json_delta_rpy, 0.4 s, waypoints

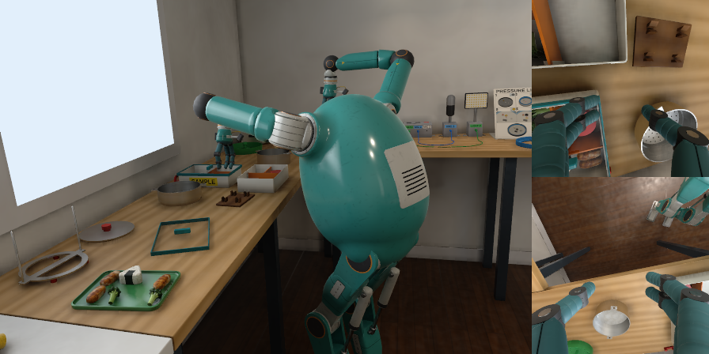R 398 -388 244, 8 3 -100, -34 94 0, 70, tips 0 -44 146, 12 43 147, -12 43 147. L 546 119 107, -8 21 -97, -38 90 22, 58, tips 0 38 146, 12 -37 147, -12 -37 146. Base. Camera -839 1177 507, 71 -66 -26, -69 -72 -7

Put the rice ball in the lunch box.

{"right": {"position": {"x": 0.0, "y": 0.2, "z": 0.1}, "rotation": {"roll": -0.1, "pitch": 0.0, "yaw": 0.0}, "thumb": {"thumb_x": 0.0, "thumb_y": 0.2, "thumb_z": 0.0}, "index": {"index_x": 0.0, "index_y": 0.4, "index_z": 0.0}, "middle": {"middle_x": 0.0, "middle_y": 0.4, "middle_z": 0.0}}, "left": {"position": {"x": -7.3, "y": 145.4, "z": -2.3}, "rotation": {"roll": -1.7, "pitch": -1.0, "yaw": 2.3}, "thumb": {"thumb_x": 0.0, "thumb_y": 0.3, "thumb_z": 0.0}, "index": {"index_x": 0.0, "index_y": -0.4, "index_z": 0.0}, "middle": {"middle_x": 0.0, "middle_y": -0.4, "middle_z": 0.0}}, "base": {"forward": 0.0, "left": 0.1, "turn_left": 0.0}}
